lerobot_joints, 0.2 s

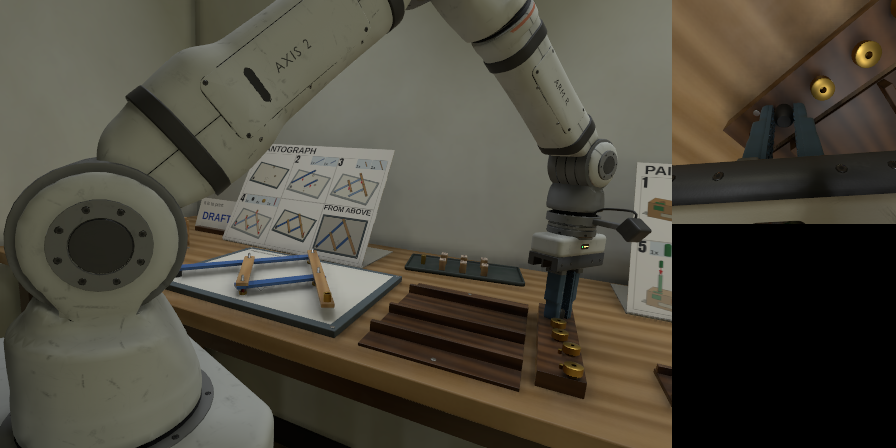R joints 17 40 89 0 50 89, 629 -180 814, 0 0 -100, -96 27 0, 17. Torso joints 394. Camera -25 -360 1038, 68 71 -18, 73 -68 5
{"j1.pos": 17.5, "j2.pos": 40.4, "j3.pos": 89.3, "j4.pos": -0.4, "j5.pos": 50.5, "j6.pos": 88.6, "grip.pos": 16, "t1.pos": 393.7}

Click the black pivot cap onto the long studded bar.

{"j1.pos": 17.5, "j2.pos": 40.2, "j3.pos": 89.2, "j4.pos": -0.4, "j5.pos": 50.7, "j6.pos": 88.6, "grip.pos": 0, "t1.pos": 393.8}
